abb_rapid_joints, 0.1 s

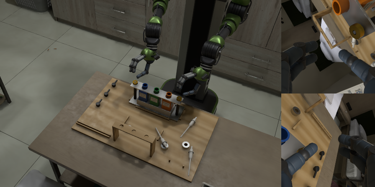R joints -16 -5 95 1 -58 41, 600 -130 219, 90 -17 -40, 28 -47 84, 34, tips 0 -26 145, 12 25 147, -12 25 147. L joints -5 -4 95 -5 -57 -41, 603 128 217, 79 -46 -41, -8 58 -81, 34, tips 0 26 145, 12 -25 147, -12 -25 147. Torso joints 835. Base. Camera 1626 398 1298, -61 -30 -73, -45 89 1
T_ROB_R: MoveAbsJ [-16.0,-4.6,95.3,1.4,-58.1,41.4], vmax, fine, tool0;
T_ROB_R: g_MoveTo 33.8;
T_ROB_R: Set_thumb [0.0,-26.1,145.2];
T_ROB_R: Set_index [11.5,24.7,146.6];
T_ROB_R: Set_middle [-11.5,25.0,146.8];
T_ROB_L: MoveAbsJ [-5.2,-4.3,94.9,-4.9,-57.3,-40.6], vmax, fine, tool0;
T_ROB_L: g_MoveTo 34.1;
T_ROB_L: Set_thumb [0.0,26.2,145.4];
T_ROB_L: Set_index [11.5,-24.9,146.8];
T_ROB_L: Set_middle [-11.5,-25.1,146.6];
Set_torso [835.2];
Set_base [0.0,0.0,0.0];

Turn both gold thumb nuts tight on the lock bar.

T_ROB_R: MoveAbsJ [-12.7,-5.6,95.0,0.0,-57.7,17.5], vmax, fine, tool0;
T_ROB_R: Set_thumb [0.0,-26.0,145.3];
T_ROB_R: Set_index [11.5,25.1,146.7];
T_ROB_R: Set_middle [-11.5,24.7,146.7];
T_ROB_L: MoveAbsJ [-8.3,-5.5,94.6,-3.4,-56.8,-16.6], vmax, fine, tool0;
T_ROB_L: g_MoveTo 33.9;
T_ROB_L: Set_thumb [0.0,25.7,145.4];
T_ROB_L: Set_index [11.5,-25.0,146.8];
T_ROB_L: Set_middle [-11.5,-25.3,146.5];
Set_base [0.1,-0.2,0.0];
